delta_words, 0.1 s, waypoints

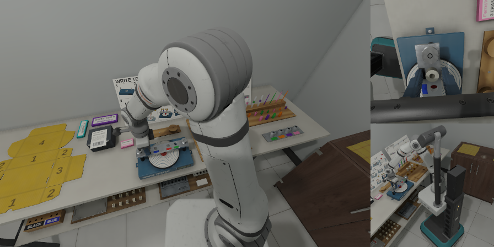R -177 569 363, 0 100 0, -27 0 96, 35. Base. Camera 1544, 0 74 68, 100 0 0

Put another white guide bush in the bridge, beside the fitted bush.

R up 1 tipaway 0 open 1 B500500500
